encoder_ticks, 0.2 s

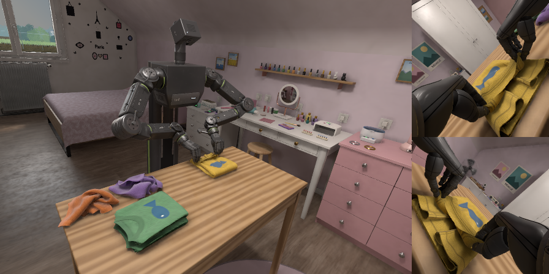R joints 49 44 -114 133 -27 -78 97, 336 -66 837, 32 11 -94, 89 32 34, 0, tips 12 31 104, 18 41 105, 2 39 106, -10 37 101, -24 40 92. L joints 47 47 -112 133 -28 -74 95, 336 73 837, 32 -12 -94, -88 33 -34, 0, tips 11 -29 105, 14 -41 105, 4 -40 105, -10 -38 102, -23 -40 92. Torso joints 762. Base. Camera 1100 -755 1387, -67 64 -37, 67 74 8
2609,2546,748,3560,1739,1160,3146,0,12,31,104,18,41,105,2,39,106,-10,37,101,-24,40,92,2581,2581,779,3564,1724,1201,3126,0,11,-29,105,14,-41,105,4,-40,105,-10,-38,102,-23,-40,92,762,0,0,2048

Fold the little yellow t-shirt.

2610,2545,749,3561,1748,1159,3143,0,14,43,100,17,33,102,3,37,104,-11,41,103,-25,42,93,2582,2580,779,3565,1732,1199,3122,0,14,-44,100,16,-33,102,4,-39,103,-11,-41,102,-24,-43,92,762,0,0,2048
